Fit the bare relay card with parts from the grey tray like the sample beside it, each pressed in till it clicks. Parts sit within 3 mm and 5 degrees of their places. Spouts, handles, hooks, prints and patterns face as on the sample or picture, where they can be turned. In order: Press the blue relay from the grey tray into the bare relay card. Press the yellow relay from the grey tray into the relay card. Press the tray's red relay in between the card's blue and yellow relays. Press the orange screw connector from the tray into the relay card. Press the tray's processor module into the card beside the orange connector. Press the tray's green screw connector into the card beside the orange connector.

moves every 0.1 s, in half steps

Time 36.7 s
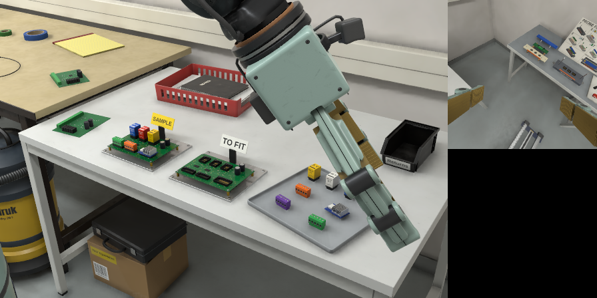C528 R549587382557581487493489401176e433422398

hold
R502504514500496503500
R506512535499490504500
R511524561500480510500
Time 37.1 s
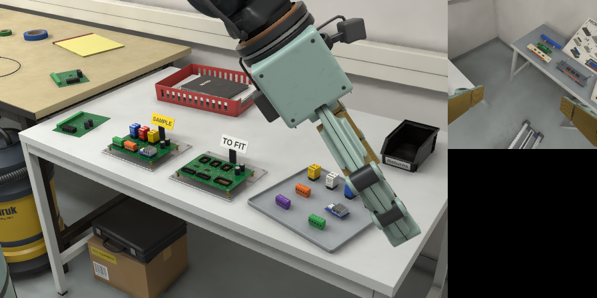C528 R550588385557582488496489401176e435422399

R516534582500472513500
R518536596501466516500
R521534606502460517500
R521532606504456518500
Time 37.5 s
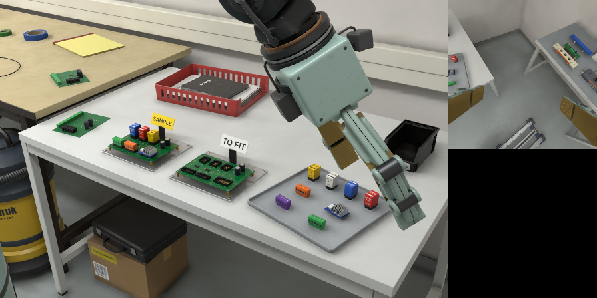C528 R553597403549587500520489403176e445426403

R524528608504456518500
R524528608507454518500
R521532606507452518500
R520534603511450516500
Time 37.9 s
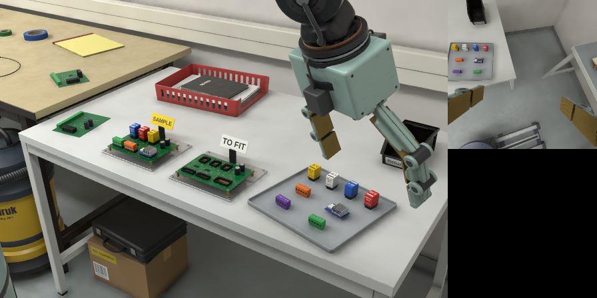C528 R558606428532593517555496417176e457432408

R519536604514448515460
R520538603515446514460
R519540604516446512460
R519540602519446512460
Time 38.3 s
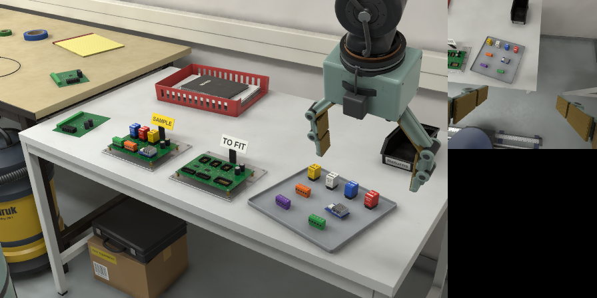C528 R562614449512594532582509444155e474443413

R517542600523446510460
R519544602524446508460
R517544600525448506460
R520544600526448505460
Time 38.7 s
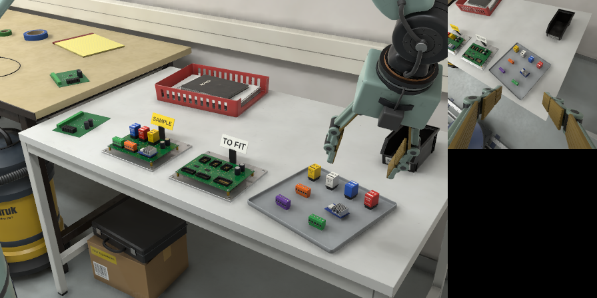C528 R566623471490589545596520482097e493459419

R518546599529450502466
R518546599530452500500
R517548598530454500500
R517550598531456498500
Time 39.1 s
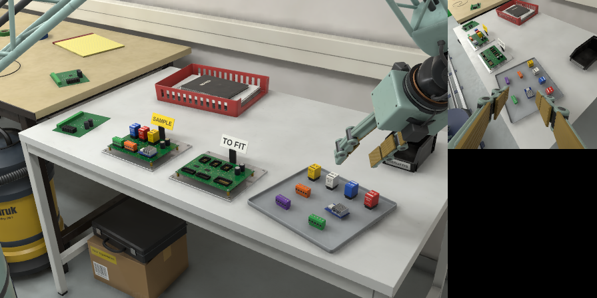C528 R570633491470579553595521522070e510480428

R518552596532456497500
R519554594531460496500
R517556593531462496500
R515560589529466494500
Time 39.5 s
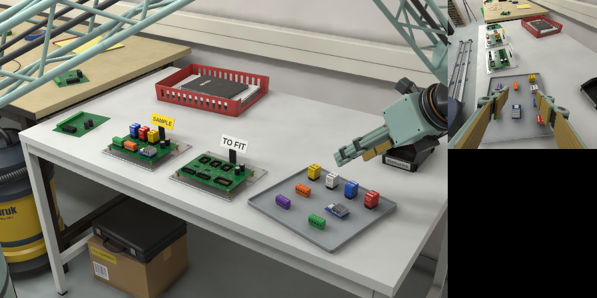C528 R573642509456571555585513550070e524506439

R515562584528470493500
R511556568522478494500
R510546550516486495500
R505528526512494497500
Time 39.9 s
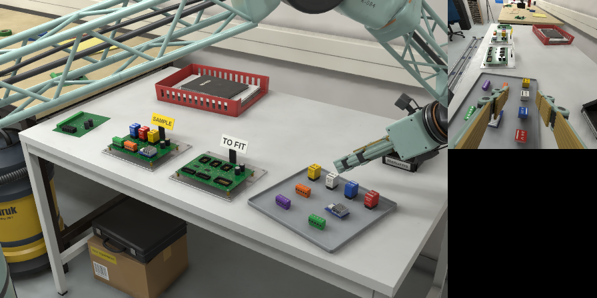C528 R576655524447564555573502568070e530529449

R503512510507500498500
hold
hold
R503504500501502498480
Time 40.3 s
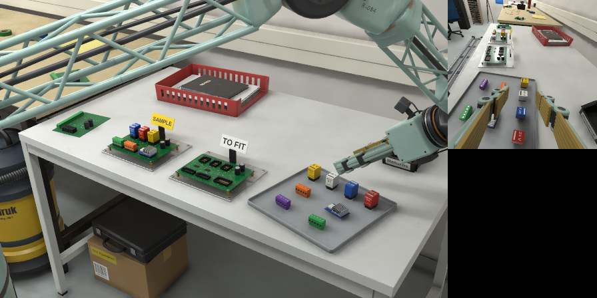C528 R576655525448563557574500568070e531530449

R507522500500502500500
R510542500500502500500
R509560502500504500500
R504564501
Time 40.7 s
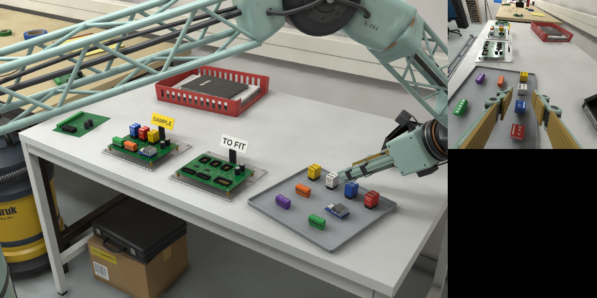C528 R578665525448563558575500567050e532537449

R500554500
R500540500
R500518500
hold
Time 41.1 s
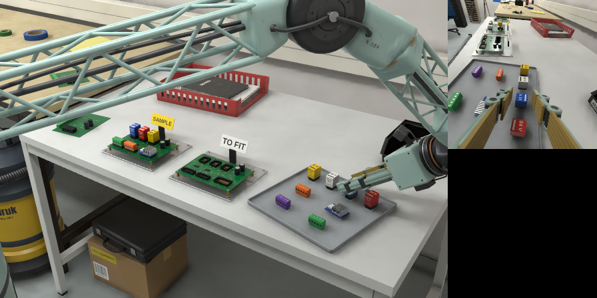C528 R578672525449563558575500566050e534544449

R500500500
R500500500500500500460
R500500500500500500460
R500500500500500500460
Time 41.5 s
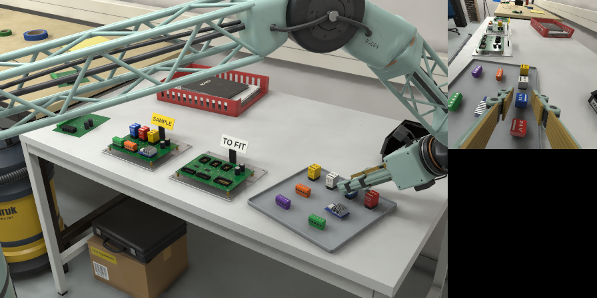C528 R578672525449563558575500566040e534543449

R500500500500500500460
R500500500500500500467
hold
R500500500
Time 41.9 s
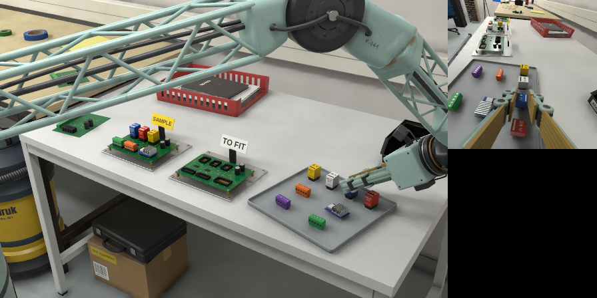C528 R578672525449563558575500566026e534543449

hold
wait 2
R497476500
R493450502501498496500
R478432509503486480500
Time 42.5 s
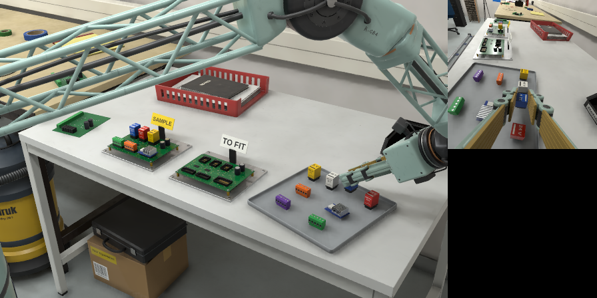C528 R577665525450564558574497567026e533538449

R462432517502474464500
R445440526502464451500
R436452529501454443500
R430466533499446442500
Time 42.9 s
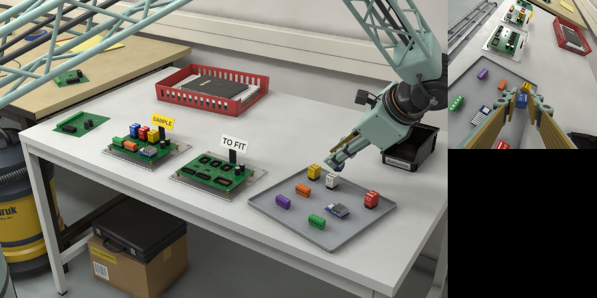C528 R565654531462578549547470583026e520510456

R430476533495442444500
R432484531494442445500
R434490531491440448500
R438494529487438450500
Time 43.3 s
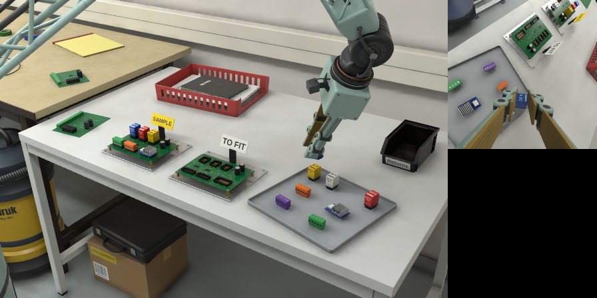C528 R551651537479592534495465593026e502488468

R440496530485436454500
R440498530483434457500
R441498528480434457500
R444500528476436462500
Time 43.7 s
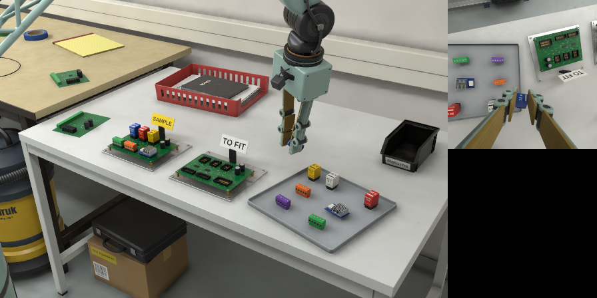C528 R539651543497599516443485581026e484477481

R446500525475440466500
R449502524473442470500
R450502523472444474500
R452500524468444476500
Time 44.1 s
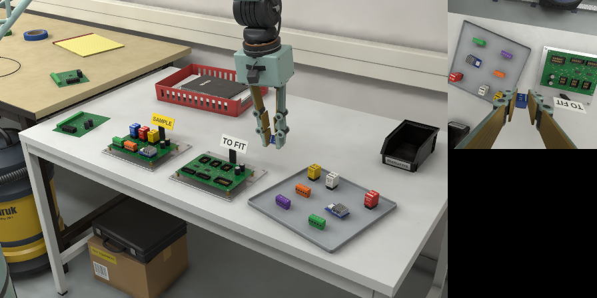C528 R528651548515599500414513549026e469473494

R449500524464442478500
R445500526460438477500
R442500527456438479500
R441502528452438481500
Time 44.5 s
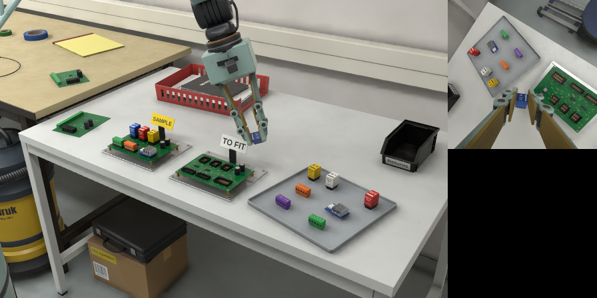C528 R516650554532593483405533500026e453475508

R437504530449440484500
R434504531445442486500
R430504533443446489500
R429508534440448493500
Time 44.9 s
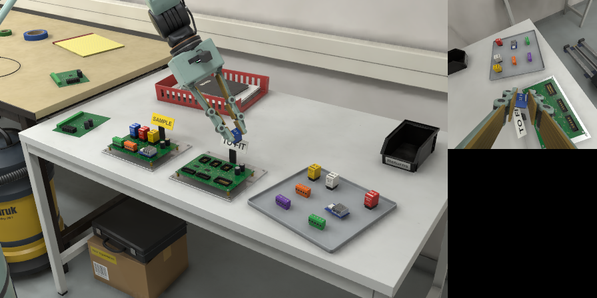C528 R502651561549580467419528448026e436484525

R421514535438450496500
R417522537440454497500
R428530533452468497500
R445538526470480497500
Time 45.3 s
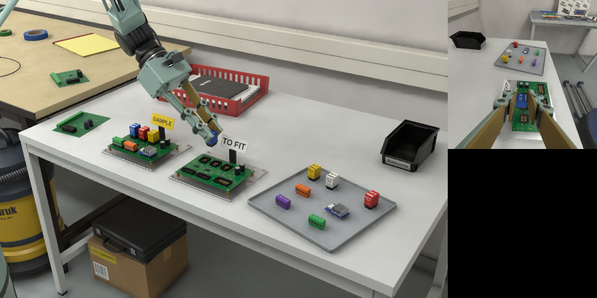C528 R486656569562564455439503421026e419501542

R468542513484492501500
R486538505496498502500
R498526499
hold
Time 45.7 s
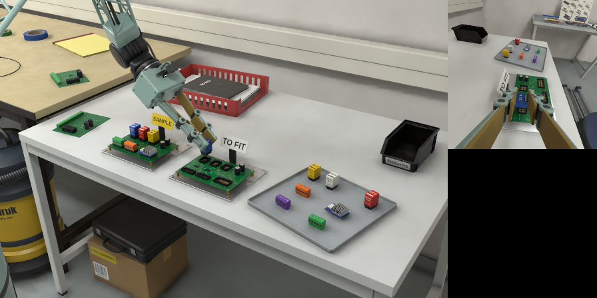C528 R483662570563563453440500420026e416510547

hold
hold
R494506498
R491512496
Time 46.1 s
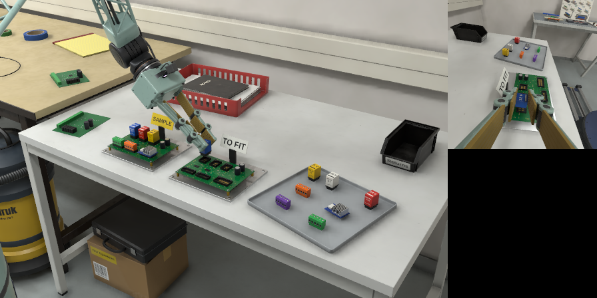C528 R482663569562563454440500420026e416509547

R494514495
R498514499
R500514500
R500514500
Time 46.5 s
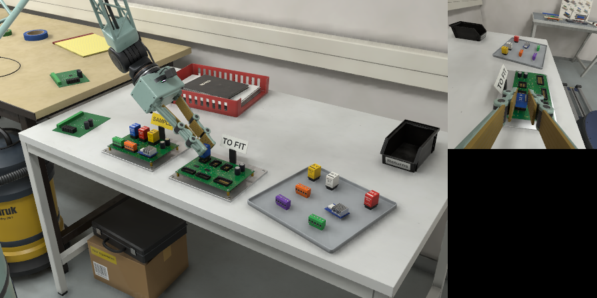C528 R482666569562563453440500420026e415512548

R500518500
R501524498
R503532500503500502500
R504538498
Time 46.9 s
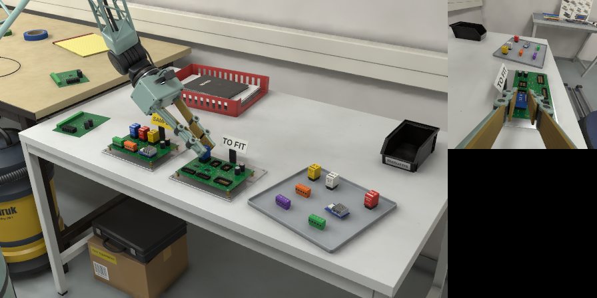C528 R482667569563563454440500420026e415513549

R504538498
hold
hold
R500514500500500503500
R500500500502500501500
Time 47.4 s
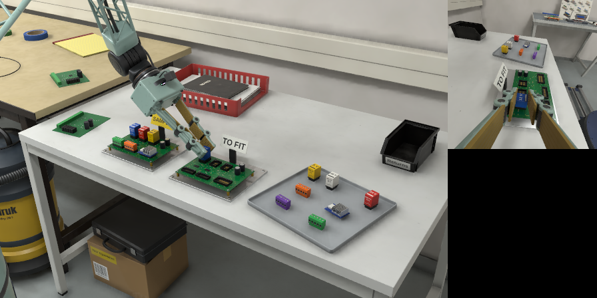C528 R482668569563562454440500420026e415514549

R500498500
R500498500500500500500
hold
hold
R499498502500500500511
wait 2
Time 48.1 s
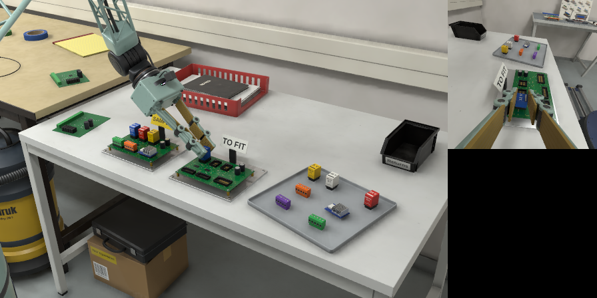C528 R482667569563562454440501420031e415513549

hold
hold
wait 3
R504476498
R512452497
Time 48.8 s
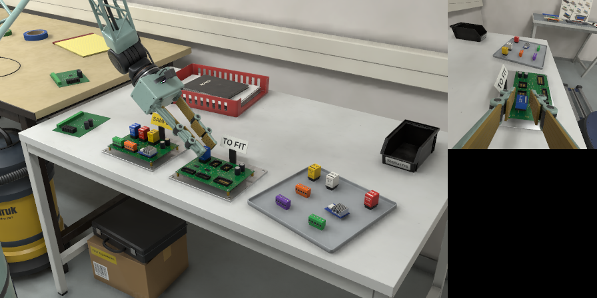C528 R482664569563562454440501420038e415512548

R538438489502504501500
R569444482502506501500
R594456475499508502500
R600470473499508502512
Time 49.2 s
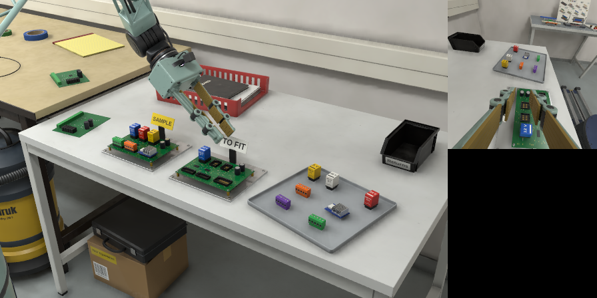C528 R498653565560564451437500422038e424503542

R606484472500508500500
R607490471501508498500
R609496472500508497500
R608500473500508497500
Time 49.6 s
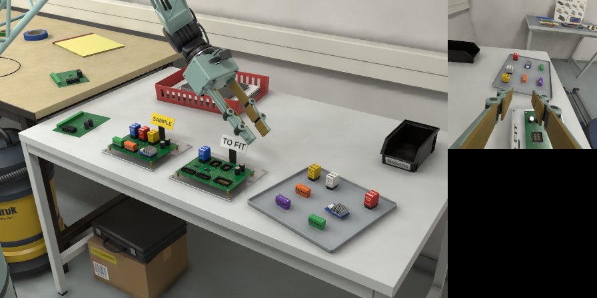C528 R517651559556564448432500427049e440504536

R609504472500508497500
R607508471500508497500
R606516472500506497500
R602522474500504497500
